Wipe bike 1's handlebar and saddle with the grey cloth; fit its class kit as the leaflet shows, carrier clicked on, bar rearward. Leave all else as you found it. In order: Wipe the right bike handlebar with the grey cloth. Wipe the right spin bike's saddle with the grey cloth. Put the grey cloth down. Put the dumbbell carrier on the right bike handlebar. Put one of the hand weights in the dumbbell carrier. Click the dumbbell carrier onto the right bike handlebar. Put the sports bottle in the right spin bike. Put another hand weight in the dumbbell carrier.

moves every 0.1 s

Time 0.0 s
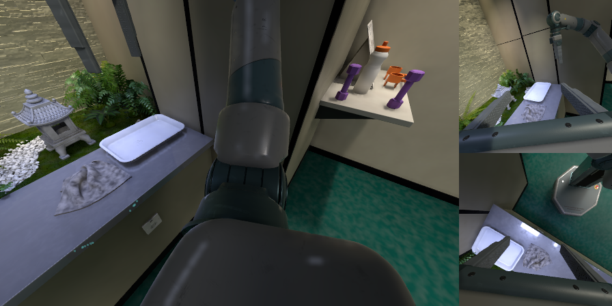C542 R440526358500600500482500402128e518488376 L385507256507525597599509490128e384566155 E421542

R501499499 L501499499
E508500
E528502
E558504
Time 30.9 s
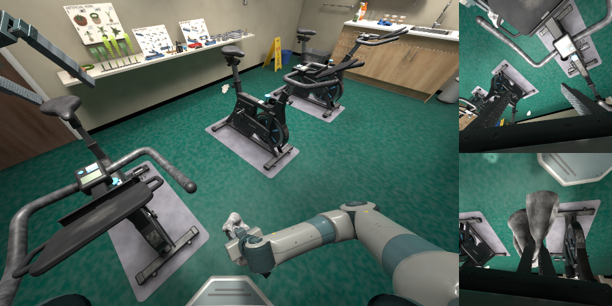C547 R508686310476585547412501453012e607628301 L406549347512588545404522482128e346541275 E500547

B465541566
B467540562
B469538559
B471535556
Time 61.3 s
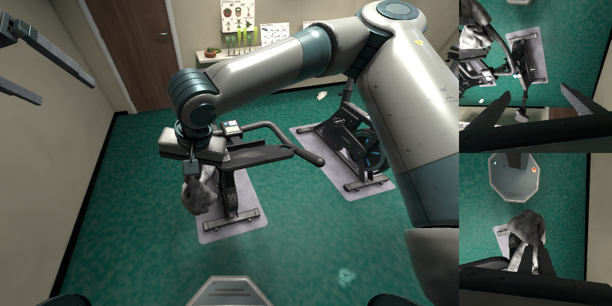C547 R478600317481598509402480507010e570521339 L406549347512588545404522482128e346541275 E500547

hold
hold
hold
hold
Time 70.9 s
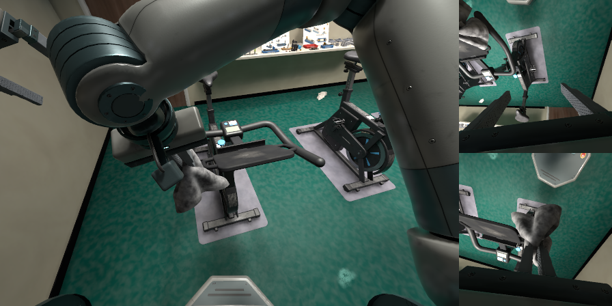C547 R481577316501593536406513470010e555498329 L406549347512588545404522482128e346541276 E500547

R550467530502496505500
R551468530502496505500
R551468530502496505500
R551468530502496506500
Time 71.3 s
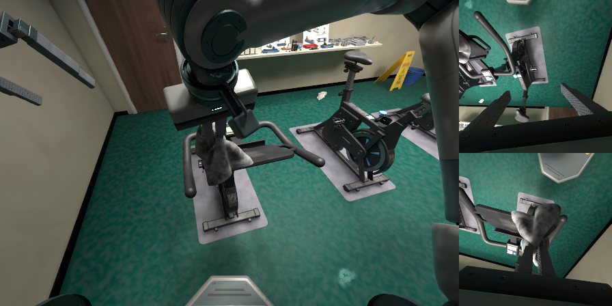C547 R495568325495593537406508466010e582499328 L406549347512588545404522482128e346541275 E500547

R551468530502496506500
R551468530502495506500
R548470528501496505500
R535478520501497504500
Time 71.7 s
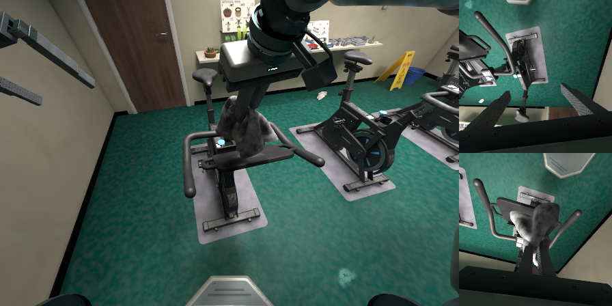C547 R514556337485591539408502461010e607504323 L406549347512588545404522482128e345541275 E500547

hold
hold
hold
hold
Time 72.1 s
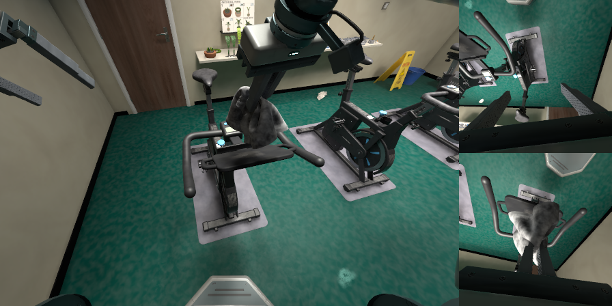C547 R518553340484591539408501460010e612505321 L405549347512588545404522482128e345541275 E500547

hold
R502499498500499501500
hold
hold
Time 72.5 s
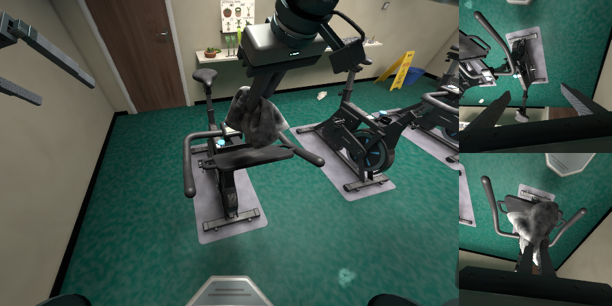C547 R518553340483591539408500460010e613506320 L405549347512588545404522482128e345541275 E500547

hold
hold
hold
hold
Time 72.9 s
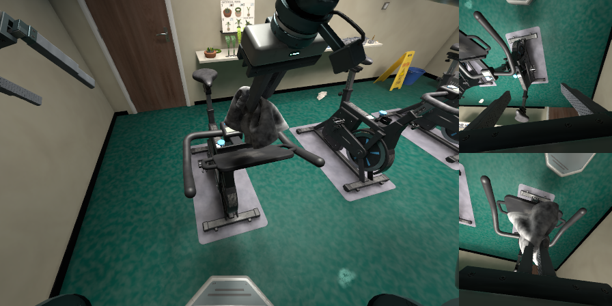C547 R518553340483591539408500460010e613506320 L405549347512588545404522482128e345541275 E500547

hold
hold
hold
hold
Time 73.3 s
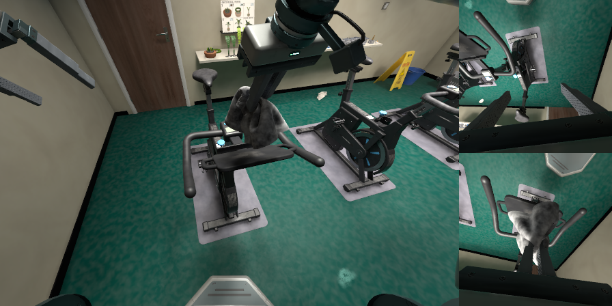C547 R518553340483591539408500460010e613506320 L405549347512588545404522482128e345541275 E500547

hold
hold
hold
hold
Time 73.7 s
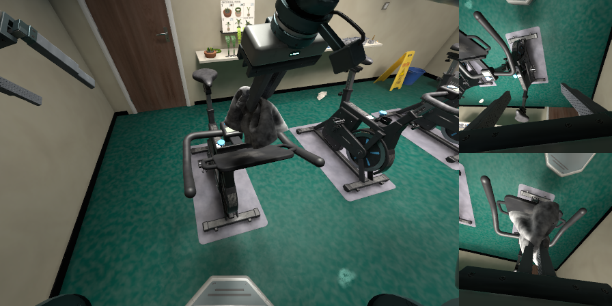C547 R518553340483591539408500460010e613506320 L405549347512588545404522482128e345541275 E500547

hold
hold
hold
hold
